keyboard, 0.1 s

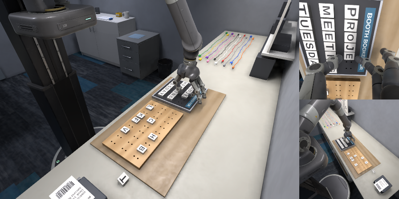R 190 534 764, 0 100 0, 81 0 -59, 38, tips 0 -33 176, 30 98 175, 0 28 177, -30 97 174. Camera 1373, -1 60 80, 100 2 0

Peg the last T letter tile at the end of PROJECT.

> a8 r7 s13 x1 thumb 0 2 0 index 0 10 -6 ring 0 8 -5
